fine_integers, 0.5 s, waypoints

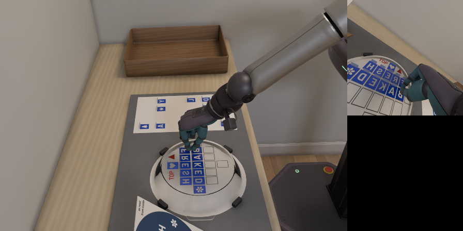R 618 264 75, 7 -1 -100, 99 -11 7, 0, tips 15 40 124, 16 53 126, 6 45 65, -10 42 57, -21 42 52. Base. Camera 636 947 750, 3 -77 -63, -100 0 -4
61824,26420,7499,23003,20599,762,0,1474,4022,12405,1634,5289,12601,608,4466,6462,-960,4165,5747,-2142,4160,5213,0,0,0

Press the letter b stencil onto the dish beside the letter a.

62696,24188,9878,23045,20562,701,754,1476,3041,12428,1522,6134,12514,610,4402,6939,-958,4060,6395,-2152,4035,5635,3,-8,-1
